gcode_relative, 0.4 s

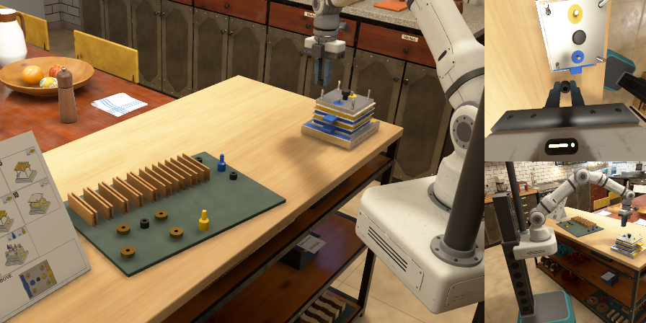R 701 -11 180, -8 -1 -100, -88 -46 8, 19. Base. Camera -692 854 775, 80 -36 -48, -38 -92 5

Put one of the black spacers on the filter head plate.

G91 G1 X51.8 Y-75.9 Z4.7 A0.9 B-3.4 C0.5 S0.2
